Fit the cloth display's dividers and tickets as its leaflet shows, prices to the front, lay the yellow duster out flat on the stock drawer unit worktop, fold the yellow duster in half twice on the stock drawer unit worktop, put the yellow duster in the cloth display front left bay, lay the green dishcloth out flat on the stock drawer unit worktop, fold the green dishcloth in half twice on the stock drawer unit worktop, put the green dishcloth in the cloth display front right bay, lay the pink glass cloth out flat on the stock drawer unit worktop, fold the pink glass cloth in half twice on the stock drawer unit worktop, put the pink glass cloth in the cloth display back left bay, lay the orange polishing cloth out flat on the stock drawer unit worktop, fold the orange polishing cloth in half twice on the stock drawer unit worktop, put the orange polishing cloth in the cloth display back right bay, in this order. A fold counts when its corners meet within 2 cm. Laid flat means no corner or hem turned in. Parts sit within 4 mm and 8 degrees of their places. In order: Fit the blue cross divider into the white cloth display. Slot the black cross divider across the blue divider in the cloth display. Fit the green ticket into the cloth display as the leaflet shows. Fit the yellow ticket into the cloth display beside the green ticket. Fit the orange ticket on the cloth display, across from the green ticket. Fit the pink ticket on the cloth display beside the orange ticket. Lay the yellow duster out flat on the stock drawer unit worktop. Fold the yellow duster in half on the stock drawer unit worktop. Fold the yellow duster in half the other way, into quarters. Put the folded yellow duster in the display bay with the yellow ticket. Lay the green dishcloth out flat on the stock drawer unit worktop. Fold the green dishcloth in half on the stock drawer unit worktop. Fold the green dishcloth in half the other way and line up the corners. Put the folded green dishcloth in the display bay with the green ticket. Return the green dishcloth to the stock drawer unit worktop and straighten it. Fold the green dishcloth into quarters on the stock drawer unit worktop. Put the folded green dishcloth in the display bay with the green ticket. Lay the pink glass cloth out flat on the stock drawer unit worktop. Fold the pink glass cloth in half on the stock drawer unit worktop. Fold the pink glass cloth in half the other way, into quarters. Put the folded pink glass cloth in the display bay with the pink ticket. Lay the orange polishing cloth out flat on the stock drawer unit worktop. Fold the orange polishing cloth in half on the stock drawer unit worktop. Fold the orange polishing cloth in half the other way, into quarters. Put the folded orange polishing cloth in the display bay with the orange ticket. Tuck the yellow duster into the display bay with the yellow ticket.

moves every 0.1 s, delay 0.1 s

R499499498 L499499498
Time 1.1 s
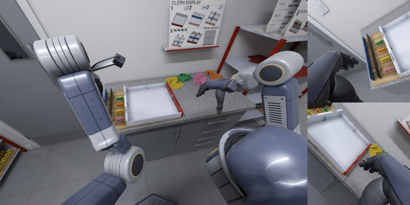C545 R558585337500600500455500589096t515488623i521606624m504606625r487607622l472604602e606595285 L449574330500600500545500411096t515512623i521394624m504394625r487393622l472396602e479590278 E474544

L495501494
L489503487500501500500e504501497
L481505479500503500500e507500496
L475507473500504500500e507499497
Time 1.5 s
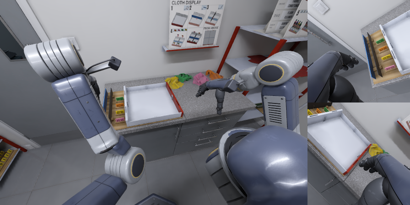C545 R558585337500600500455500589096t515488623i521606624m504606625r487607622l472604602e606595284 L444576326500600500543500410096t515512623i521394624m504394625r487393622l472396602e481591277 E474544

L471508470500504500500e505498498
R500499499 L470508469500504500500e504495500
L470509469500504500500e502492503
L470509469500504500500e500490505
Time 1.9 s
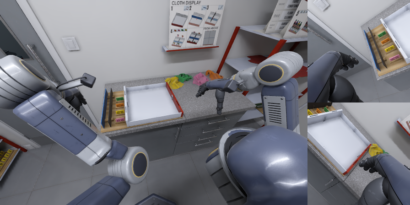C545 R558585338500600500455500589096t515488623i521606624m504606625r487607622l472604602e606595285 L433579314500600500538500408096t515512623i521394624m504394625r487393622l472396602e482590277 E474544

L470508470500504500500e497486507
L470509470500504501500e495483509
L470509469499504501500e492480511
L470508470499504500500e487476513
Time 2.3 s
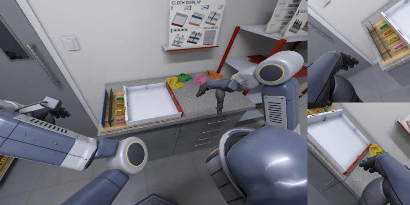C545 R558585338500600500455500589096t515488623i521606624m504606625r487607622l472604602e606595285 L419584300500600500532500405096t515512623i521394624m504394625r487393622l472396602e480581282 E474544

L470507470500504500500e483473514
L470508470500504501500e478472514
L470508470500505501500e473471514
L471508469500505500500e468469513
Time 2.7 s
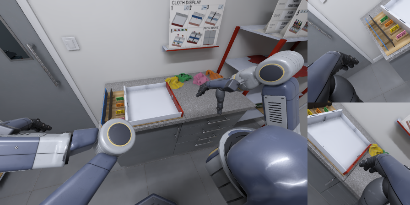C545 R558585338500600500455500589096t515488623i521606624m504606625r487607622l472604602e606595285 L408587289500600500527500404096t515512623i521394624m504394625r487393622l472396602e474571286 E474544

L471508469500504500500e464470510
L470508469499504500500e460473508
L470508469499504501500e457474504
L470508469500504501500e455472500
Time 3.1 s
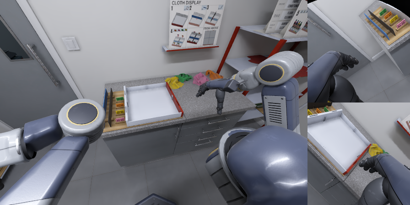C545 R558585338500600500455500589096t515488623i521606624m504606625r487607622l472604602e606595285 L394591274501600500520500402096t515512623i521394624m504394625r487393622l472396602e452556291 E474544

L470508469500504500500e454469495
L471509468500504500500e455470491
L476507473500504501500e462473488
L482504480e474477489
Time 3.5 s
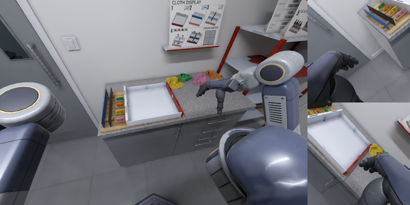C545 R559585338500600500455500589096t515488623i521606624m504606625r487607622l472604602e606595285 L382595262501600501513501401096t515512623i521394624m504394625r487393622l472396602e433543287 E474544

L489502488499501500500e486486492
L496501495
hold
hold
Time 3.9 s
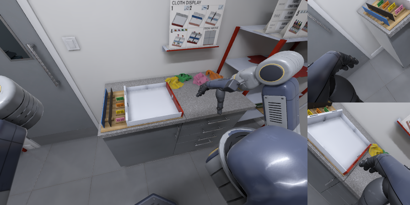C545 R559585338500600500455500589096t515488623i521606624m504606625r487607622l472604602e606595285 L379596259501600500512500401096t515512623i521394624m504394625r487393622l472396602e429539285 E474544

hold
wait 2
L499500497
hold
hold
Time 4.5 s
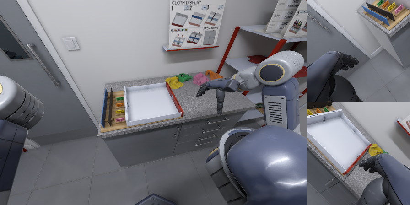C545 R559585338500600500455500589096t515488623i521606624m504606625r487607622l472604602e606595285 L379596258501600500513500401096t515512623i521394624m504394625r487393622l472396602e429539285 E474544

hold
hold
R500501498
R501504497499500500500
R502507496497501500500
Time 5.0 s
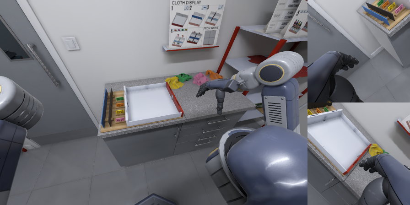C545 R559586337500600499455501589096t515488623i521606624m504606625r487607622l472604602e606596284 L379596258501600500513500401096t515512623i521394624m504394625r487393622l472396602e429539285 E474544

R503511496496501501500e500503492
R503514495496501501500e500505489
R503516493495502501500e499506488
R504519491493502501500e499507486
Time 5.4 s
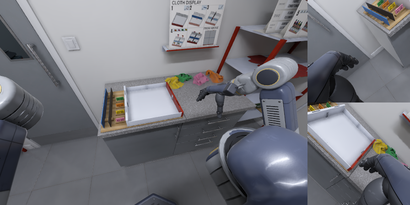C545 R560592335498600492457507590096t515488623i521606624m504606625r487607622l472604602e606598280 L379596258501600500513500401096t515512623i521394624m504394625r487393622l472396602e429539285 E474544

R504522490492501502500e498508484
R503524489492501502500e497510483
R502526487492502503500e496511481
R500528485491502503500e495511479
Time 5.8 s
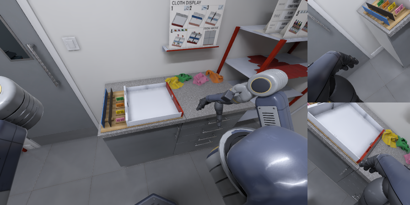C545 R561601331496598481458516589096t515488623i521606624m504606625r487607622l472604602e605601274 L379596258501600500513500401096t515512623i521394624m504394625r487393622l472396602e429539285 E474544

R499529483490501504500e493511479
R497530481490501505500e491512477
R494531480490501506500e490514476
R490531478490501507500e488514477
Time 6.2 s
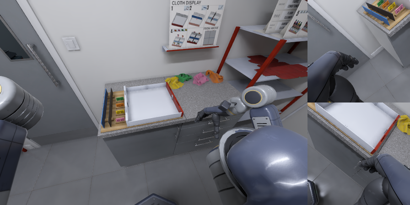C545 R560617322487593465458527587096t515488623i521606624m504606625r487607622l472604602e601608261 L379596258501600500513500401096t515512623i521394624m504394625r487393622l472396602e429539285 E474544

R487531477490501508500e485514477
R483529477490500509500e482514477
R479527476490499510500e480514478
R475526477491499510500e478515479
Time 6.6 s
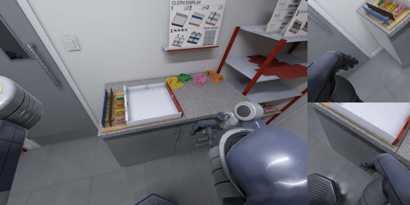C545 R552630312475583450454535582096t515488623i521606624m504606625r487607622l472604602e593615250 L379596258501600500513500401096t515512623i521394624m504394625r487393622l472396602e429539285 E474544

R470523478493499511500e476515481
R466518480494498513500
R463514482495497514500
R460510485496497514500e470515488
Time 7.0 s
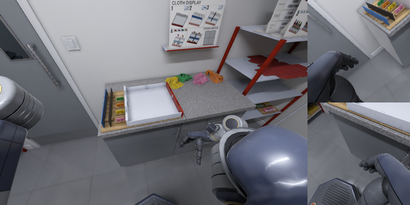C545 R539637304464573442446534577096t515488623i521606624m504606625r487607622l472604602e585620244 L379596258501600500513500401096t515512623i521394624m504394625r487393622l472396602e429539285 E474544

R457506488498497514500e468515491
R456501491500497514500e467514494
R455496494502496515500e467514498
R455491499504496515500e468513502
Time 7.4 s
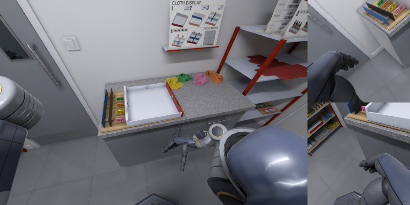C545 R517639298451561438435521573096t515488623i521606624m504606625r487607622l472604602e568628239 L379596258501600500513500401096t515512623i521394624m504394625r487393622l472396602e429539285 E474544

R456487502505496514500e468512507
R458483505507495513500e469511511
R461479507509495513500e471510514
R464476509510495512500e474509517
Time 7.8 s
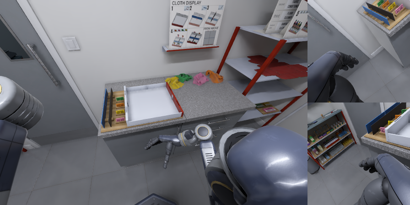C545 R500633300444556439428502569096t515488623i521606624m504606625r487607622l472604602e558632242 L379596258501600500513500401096t515512623i521394624m504394625r487393622l472396602e429539285 E474544

R467475511512495510500e477508521
R470474512513495509500e480507523 L501499499
R474473512514495508500e483506525
R477474512515495506500
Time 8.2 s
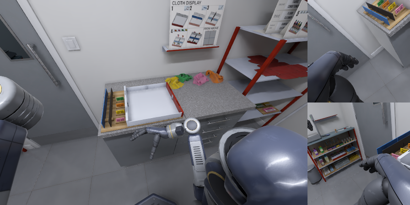C545 R484620306440559446423477560096t515488623i521606624m504606625r487607622l472604602e545636254 L379596258501600500513500401096t515512623i521394624m504394625r487393622l472396602e429539285 E474544

R481476511516495504500
R484477510516495503500e494501529
R487480510516495501500e499500530
R491483510516496499500e504499532
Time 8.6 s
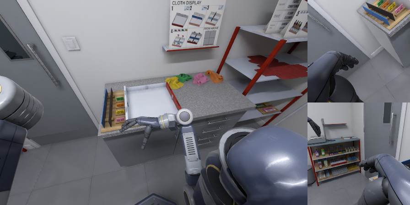C545 R477611312441569457420461546096t515488623i521606624m504606625r487607622l472604602e542637267 L379596258501600500513500401096t515512623i521394624m504394625r487393622l472396602e429539285 E474544

R493487508515495498500e507498530
R495490508515496497500e509496529
R497494507514496495500e512495527
R500498506513496494500e515493525
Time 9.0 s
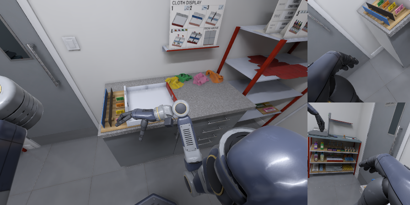C545 R474607316448580470415456530096t515488623i521606624m504606625r487607622l472604602e546635280 L379596258501600500513500401096t515512623i521394624m504394625r487393622l472396602e429539285 E474544

R502502506513496493500e517492523
R504505505512497492500e519492521
R507507505510497491500e521491519
R508509505509497491500e521490517
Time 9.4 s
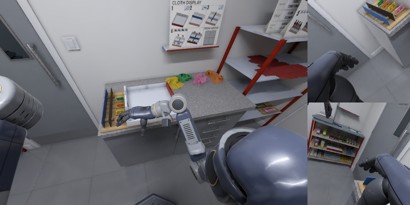C545 R476609319460590483409463518096t515488623i521606624m504606625r487607622l472604602e555631289 L379596258501600500513500401096t515512623i521394624m504394625r487393622l472396602e429539285 E474544

R509512505508497491500e521490514
R511514504507497490500e522490512
R513514503507498490500e522489510
R513514503506498491500e521489508
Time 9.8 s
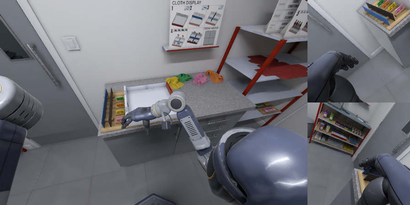C545 R480615322472596491404473511096t515488623i521606624m504606625r487607622l472604602e561628293 L379596258501600500513500401096t515512623i521394624m504394625r487393622l472396602e429539285 E474544

R513515502504498491500e520489507
R514515502503499491500e519490505
R514514501503499492500e517490504
R513513500503499493500e516491503
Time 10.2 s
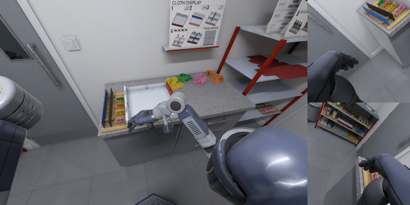C545 R487623324487599497401487508096t515488623i521606624m504606625r487607622l472604602e572623296 L379596258501600500513500401096t515512623i521394624m504394625r487393622l472396602e429539285 E474544

R513512500502499493500e514491503
R512510500501499494500e511492502
R510509500501499495500e510493501
R508508499501499496500e508494501
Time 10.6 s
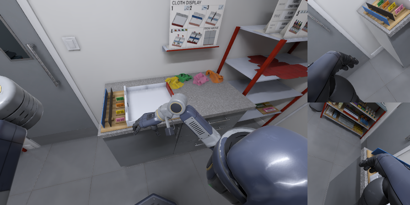C545 R493628324496600499400496506096t515488623i521606624m504606625r487607622l472604602e578620296 L379596258501600500513500401096t515512623i521394624m504394625r487393622l472396602e429539285 E474544

R507506499500500497500e506496501
R506504499500500498500e504497501
Re502498501
R501500499500500499500
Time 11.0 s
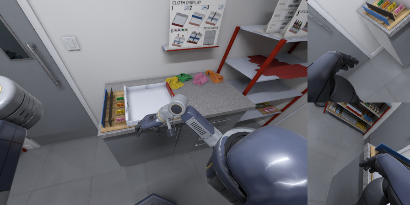C545 R495630324499600500400499505096t515488623i521606624m504606625r487607622l472604602e580618296 L379595258501600500513500401096t515512623i521394624m504394625r487393622l472396602e429539285 E474544

hold
hold
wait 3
R501499498
hold
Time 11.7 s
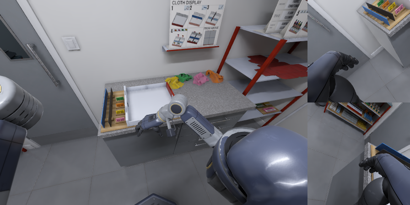C545 R495630324500600500400500506096t515488623i521606624m504606625r487607622l472604602e580618296 L379596258501600500513500401096t515512623i521394624m504394625r487393622l472396602e429539285 E474544

hold
hold
R502493506500499500500t500501500i500499500r500497500l500498501
R503486515501498500500t500509502i500496501m500497500r500494500l500496502
R505480523501498500500t500502501i500498501r500497500l500498501
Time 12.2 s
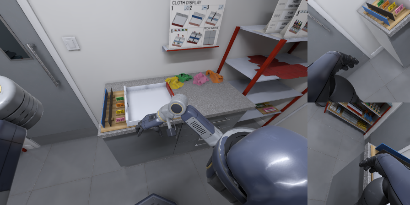C545 R495628325500600499400500505096t515488623i521605624m504606625r487606622l472604603e580617298 L379596258501600500513500401096t515512623i521394624m504394625r487393622l472396602e429539285 E474544

R506475528500497500500t500507501i500492501m500491500r500492500l500496502
R506473530500497500500t500505500i500493500m500488500r500495500l500495503
R506473530500497500500t500509500i500491500m500488500r500492500
R507473530500497500500t500509500i500493500m500494500r500495500l501495502
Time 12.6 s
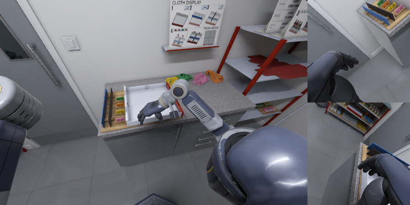C545 R497618337500600500400500501085t515497625i521596626m504597625r488597622l472599605e580608309 L379596258501600500513500401096t515512623i521394624m504394625r487393622l472396602e429539285 E474544

R507473529500497501500t500510501r500493500l501494503
R505479522t500502500m500497500r500497500l500499500
R503485515501499500500t500503500i500496500m500495500r500495500l500494502e499484511
R502492507t500501499m500495500r500495500l500495501
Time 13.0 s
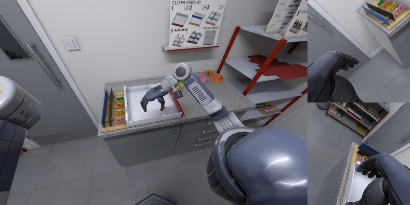C545 R500607350499600500400499497069t515506625i521590626m504590625r488590622l473591608e579597319 L379596258501600500513500401096t515512623i521394624m504394625r487393622l472396602e429539285 E474544

Ri500497500m500496500r500495500
Rt500502500m500499500
Rt501517499i500491500m500494500
Rt500502500i500498500m500499500
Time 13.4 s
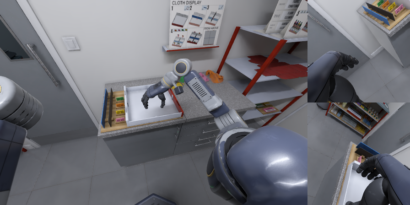C545 R500606352500600500400500496062t515509624i521586626m504585625r488585622l474584611e579597319 L379596258501600500513500401096t515512623i521394624m504394625r487393622l472396602e429539285 E474544

Rt500509499i500495499m500497499 B506498503
Rt499492500i500503500m500502500 B515494509
B526490515
B535486519
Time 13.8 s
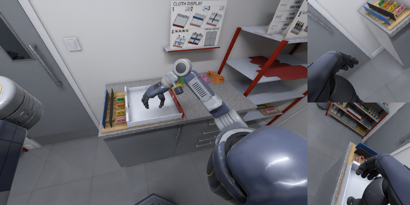C544 R500606352500600501400500496054t515514624i521582625m504583625r488585622l474584611e578597324 L379596259501600500513500401096t515512623i521394624m504394625r487393622l472396602e428539288 E474544

B543483523
B548482526
B550481528
B550481528
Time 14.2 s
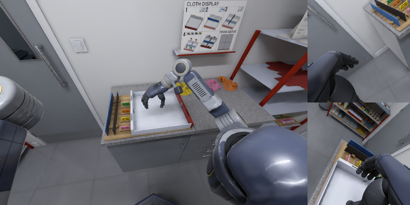C545 R500606352500600500400500496060t515509624i521584626m504584625r488585622l474584611e577597323 L379596258501600499513499401096t515512623i521394624m504394625r487393622l472396602e428539287 E474544

B548482527
B543484524
B535486520
B527490515
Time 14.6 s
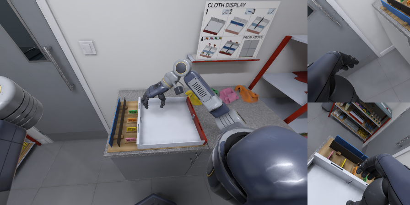C545 R500606351500600500400500496060t515509624i521584626m504584625r488585622l474584611e579597320 L379596258501600499513499401096t515512623i521394624m504394625r487393622l472396602e428539285 E474544

B517494509
hold
hold
hold
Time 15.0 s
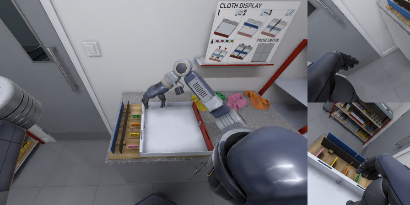C545 R501606351500600500400500496060t515509624i521584626m504584625r488585622l474584611e580597317 L379596257501600499513499401096t515512623i521394624m504394625r487393622l472396602e429539283 E474544

hold
hold
hold
hold
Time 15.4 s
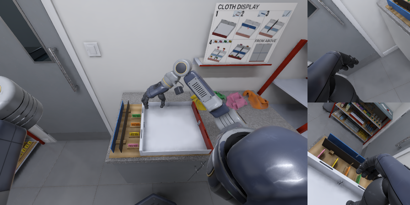C545 R500606352500600500400500496060t515509624i521584626m504584625r488585622l474584611e579597320 L379596258501600500513500401096t515512623i521394624m504394625r487393622l472396602e429539285 E474544

hold
hold
hold
R491503499t500502500r500498500l499502499
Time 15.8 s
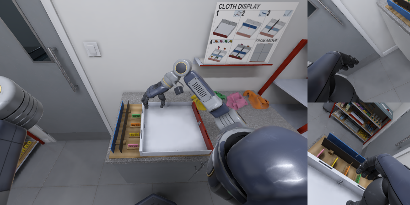C545 R500606352500600500400500496060t515509624i521584626m504584625r488585622l474584611e579597319 L379596258501600500513500401096t515512623i521394624m504394625r487393622l472396602e429539285 E474544

R480506500t501508500i500497500m500498500r500495500l499498499
R469509500t500504500i500498500m500497500r500497500l499504498
R463511499t500505500i500496500m500495500r500495500l499499498
R460512498t500504500i500496500m500495500r500495500
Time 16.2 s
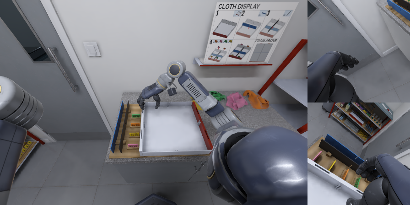C545 R490609352500600500400500496053t515514624i521582626m504582625r488581622l473584610e572597323 L379596258501600500513500401096t515512623i521394624m504394625r487393622l472396602e429539285 E474544

R459512498i500495500m500495500r500495500l500492500e475498513
R460512499t500504500i500495500m500495500r500495500e474496512
R460511499t500503500i500494500m500495500r500495500l500495500e473497510
R460511499t500503500i500494500m500495500r500495500l500495500
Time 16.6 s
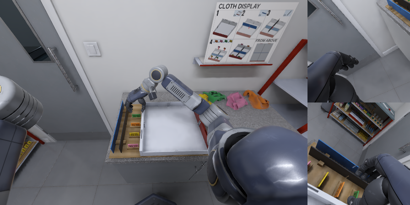C545 R473615351500600500400500496042t515519624i521576626m504575625r488575622l472577609e560596328 L379596258501600500513500401096t515512623i521394624m504394625r487393622l472396602e429539285 E474544

R460512498500500500500t500507500i500494500m500495500r500495500l500495500
R461512499t500504500i500493500m500495500r500495500l500495500
R462513499t500504500m500495500r500495500l500495500
R469521499t500504500m500496500
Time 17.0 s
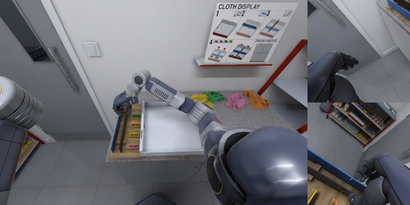C545 R455621351501600500400501496029t515524624i521568626m504569625r488568622l472571609e547596331 L379596258501600500513500401096t515512623i521394624m504394625r487393622l472396602e429539285 E474544

R476528498t500502500i500497500m500499500e483507498
R484526499t500510498i500494498m500497499e489506497
R490517499t500502500i500500499m500499500
R495508499i500502500
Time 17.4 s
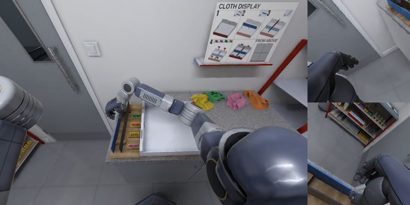C545 R445631351501600500400501496018t515531624i521562625m504566625r488566622l472568609e541598329 L379596258501600500513500401096t515512623i521394624m504394625r487393622l472396602e429539285 E474544

hold
hold
hold
hold
hold
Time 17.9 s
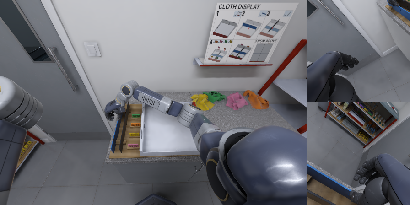C545 R444633351500600500400500496022t515529624i521566625m504566625r488566622l472568609e541598329 L379596258501600500513500401096t515512623i521394624m504394625r487393622l472396602e429539285 E474544

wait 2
R501500499
R501503499
R501505499t500501500i500499500l500499500
R501505499t499500500m500499500
R501505499
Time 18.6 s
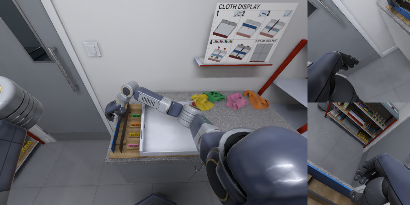C545 R444634351500600500400500496021t515529624i521565625m504566625r488566622l472568609e541599329 L379596258501600500513500401096t515512623i521394624m504394625r487393622l472396602e429539285 E474544

R501505499
R501505499r500499500
R501505499
R500505500
